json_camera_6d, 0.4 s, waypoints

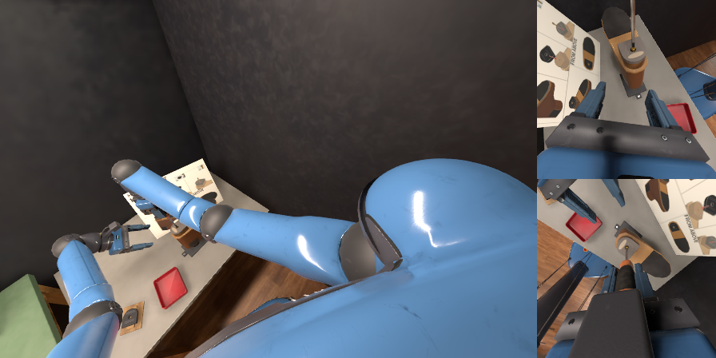R -412 124 696, 0 65 76, -18 -75 64, 30. L -513 242 759, 57 11 81, 42 81 -41, 70. Base. Camera 986, 0 -65 -76
{"right": {"position": [-0.412, 0.124, 0.696], "rotation": [-0.983, 0.138, -0.117, -0.181, -0.751, 0.635], "gripper": 0.030}, "left": {"position": [-0.513, 0.242, 0.759], "rotation": [0.705, -0.574, -0.417, 0.421, 0.811, -0.407], "gripper": 0.070}, "base": [0.000, 0.000, 0.000]}

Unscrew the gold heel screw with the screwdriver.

{"right": {"position": [-0.413, 0.124, 0.697], "rotation": [-0.723, -0.527, 0.448, 0.691, -0.551, 0.467], "gripper": 0.000}, "left": {"position": [-0.513, 0.242, 0.759], "rotation": [0.705, -0.574, -0.417, 0.421, 0.811, -0.407], "gripper": 0.070}, "base": [0.000, 0.000, 0.000]}
